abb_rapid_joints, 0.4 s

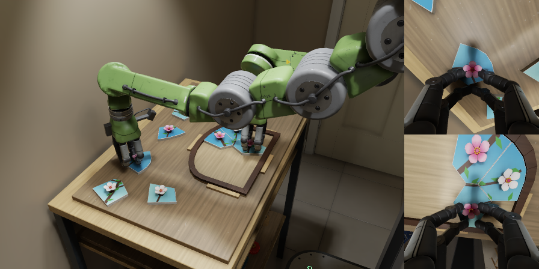R joints -33 -36 78 59 137 126 -109, 372 -1 884, 0 2 -100, 15 -99 -2, 25, tips 19 -22 146, 18 19 145, -18 13 144, -18 -13 144. L joints 1 42 11 40 143 113 107, 658 204 878, 0 0 -100, -82 57 -1, 14, tips 18 16 145, 18 -14 145, -18 -5 142, -18 6 142. Torso joints 763. Base. Camera 112 830 1566, 36 -71 -60, -90 -44 -2
T_ROB_R: MoveAbsJ [-33.4,-35.6,77.5,59.3,136.6,125.7,-109.1], vmax, fine, tool0;
T_ROB_R: g_MoveTo 24.6;
T_ROB_R: Set_thumb [18.5,-22.1,145.9];
T_ROB_R: Set_index [18.4,18.6,145.2];
T_ROB_R: Set_middle [-18.4,13.1,143.8];
T_ROB_R: Set_ring [-18.4,-13.4,144.0];
T_ROB_L: MoveAbsJ [0.7,42.0,10.6,40.3,143.0,113.3,107.3], vmax, fine, tool0;
T_ROB_L: g_MoveTo 13.9;
T_ROB_L: Set_thumb [18.5,15.7,145.4];
T_ROB_L: Set_index [18.4,-14.2,145.3];
T_ROB_L: Set_middle [-18.4,-5.0,141.8];
T_ROB_L: Set_ring [-18.4,5.9,141.9];
Set_torso [763.0];
Set_base [0.0,0.0,0.0];

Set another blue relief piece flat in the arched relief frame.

T_ROB_R: MoveAbsJ [-33.4,-36.0,78.8,59.2,135.7,127.1,-110.0], vmax, fine, tool0;
T_ROB_R: g_MoveTo 39.5;
T_ROB_R: Set_thumb [18.5,-24.6,146.4];
T_ROB_R: Set_index [18.4,30.7,147.4];
T_ROB_R: Set_middle [-18.4,24.1,146.5];
T_ROB_R: Set_ring [-18.4,-23.3,146.4];
T_ROB_L: MoveAbsJ [0.7,41.4,12.0,41.1,141.9,115.4,106.3], vmax, fine, tool0;
T_ROB_L: g_MoveTo 0.0;
T_ROB_L: Set_thumb [18.5,-1.1,138.5];
T_ROB_L: Set_index [18.4,9.4,134.5];
T_ROB_L: Set_middle [-18.4,9.6,135.2];
T_ROB_L: Set_ring [-18.4,-8.7,135.0];
